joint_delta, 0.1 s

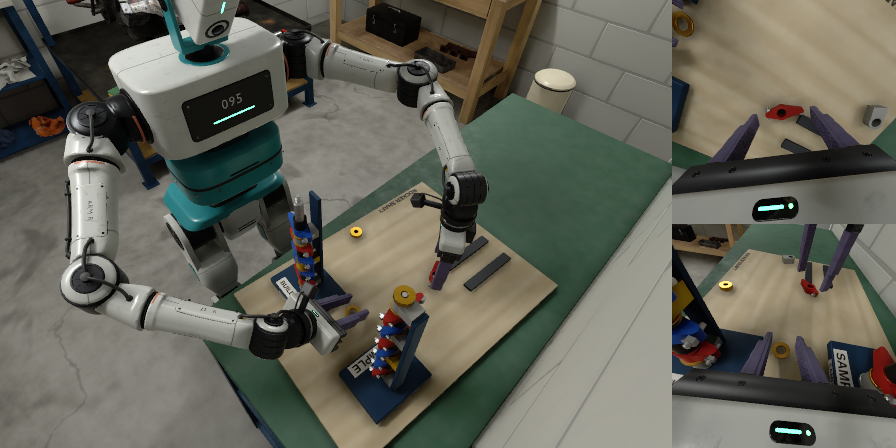R joints 69 31 -88 71 -50 48 -76, 536 7 40, 0 82 -58, 100 0 0, 43. L joints 91 27 -102 60 -84 80 -113, 595 225 58, 0 0 -100, -57 82 0, 96. Torso joints 380. Base. Camera 832 -311 835, -49 43 -76, 66 76 1

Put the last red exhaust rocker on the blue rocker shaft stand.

R500500500499500500500500 L493499499497497493500500 B500500500
